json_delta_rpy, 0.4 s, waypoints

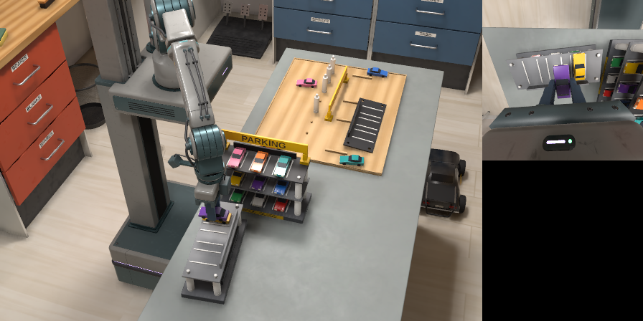R 384 -527 989, -1 1 -100, -9 100 1, 28. Base. Camera 801 -1412 2041, -26 69 -67, 95 32 -4

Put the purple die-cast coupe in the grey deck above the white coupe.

{"arm": {"position": {"x": -6.6, "y": -19.5, "z": -37.8}, "rotation": {"roll": -0.6, "pitch": 0.1, "yaw": 0.7}, "grip": 0.16}, "base": {"forward": 0.0, "left": -0.1, "turn_left": 0.0}}
